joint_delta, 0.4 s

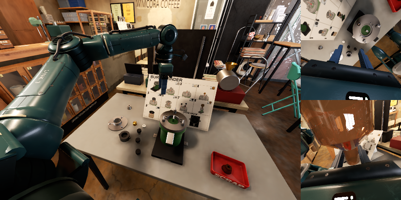R joints 94 76 -104 83 6 73 79, 478 -301 313, 17 98 1, 98 -17 0, 42. L joints 114 37 -99 83 108 -97 -11, 510 202 297, 0 0 -100, -83 -56 0, 50. Torso joints 346. Base. Head 29 35. Camera 107 42 531, 72 39 -57, 48 -88 0

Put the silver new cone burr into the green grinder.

R500500500500501500500490 B499567472 E500500
